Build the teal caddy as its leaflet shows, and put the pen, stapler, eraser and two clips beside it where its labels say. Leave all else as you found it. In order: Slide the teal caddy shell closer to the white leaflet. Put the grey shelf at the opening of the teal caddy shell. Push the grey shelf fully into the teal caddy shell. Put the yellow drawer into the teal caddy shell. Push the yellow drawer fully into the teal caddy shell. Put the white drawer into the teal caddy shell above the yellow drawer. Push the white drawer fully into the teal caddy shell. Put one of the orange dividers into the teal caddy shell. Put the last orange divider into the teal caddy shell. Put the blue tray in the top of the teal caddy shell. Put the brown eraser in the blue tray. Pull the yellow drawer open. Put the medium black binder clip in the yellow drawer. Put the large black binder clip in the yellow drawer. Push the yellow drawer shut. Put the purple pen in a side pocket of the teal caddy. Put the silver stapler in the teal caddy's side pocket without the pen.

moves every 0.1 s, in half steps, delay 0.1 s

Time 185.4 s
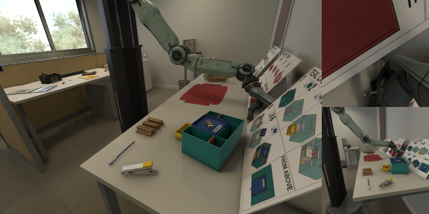C525 R604594386466586461571497430017t522531628i523582630m508552590r487548580e525521465

R493500513
R492500516
R491500518
R489500518
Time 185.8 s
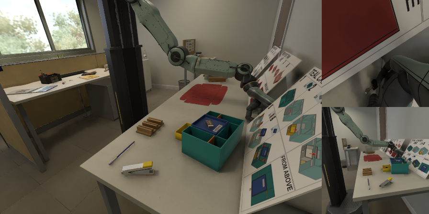C525 R603594389466586461571497430017t522531628i523582630m508552590r487548580e522524467

R487500519
R484500523
R482500524
R477500525
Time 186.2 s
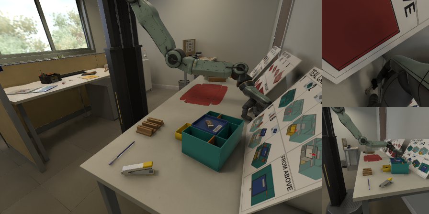C525 R599594394466586461571496430017t522531628i523582630m508552590r487548580e517527471

R475500525
R475500525
R475500525
R475500525
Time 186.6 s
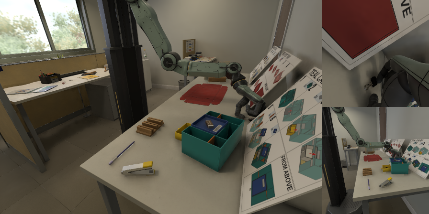C525 R594594399466586461571496430017t522531628i523582630m508552590r487548580e510532475

R475500525
R478502523
R481502518
R489500510
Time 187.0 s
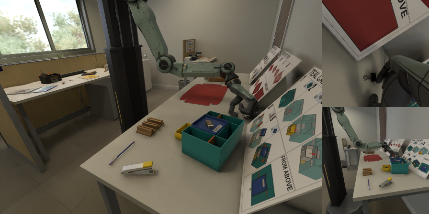C525 R589594405466586461571496430017t522531628i523582630m508552590r487548580e505535478

hold
hold
hold
R498482501
